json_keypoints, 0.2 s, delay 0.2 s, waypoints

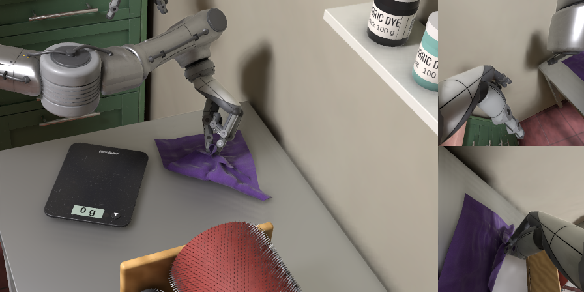R 708 -465 58, -39 -41 -82, 73 -69 0, 0, tips 17 42 135, 18 57 136, 7 48 70, -11 46 62. L 665 -133 205, 0 0 -100, -100 0 0, 104, tips 9 10 133, 25 -112 135, 6 -113 135, -11 -113 131. Camera 121 -1441 1047, 39 65 -65, 89 -45 9
{"right": {"points": [754.7, -415.7, 156.5, 700.4, -457.9, 57.7, 714.9, -471.6, 57.6], "thumb": [17.1, 42.2, 135.1], "index": [17.6, 57.5, 136.2], "middle": [6.8, 47.9, 69.8], "ring": [-10.6, 45.6, 61.6]}, "left": {"points": [665.0, -133.5, 324.5, 602.9, -133.3, 204.7, 726.6, -133.2, 204.4], "thumb": [8.8, 9.9, 133.1], "index": [24.9, -112.5, 134.8], "middle": [6.5, -112.6, 135.3], "ring": [-11.4, -113.2, 131.3]}}

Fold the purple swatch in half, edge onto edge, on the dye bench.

{"right": {"points": [717.8, -364.4, 156.4, 684.6, -419.2, 54.5, 703.2, -426.6, 54.3], "thumb": [18.1, 52.7, 131.4], "index": [19.5, 46.4, 132.3], "middle": [6.8, 47.4, 70.2], "ring": [-10.6, 45.6, 61.5]}, "left": {"points": [664.8, -133.1, 324.6, 602.9, -132.9, 204.7, 726.6, -132.8, 204.6]}}
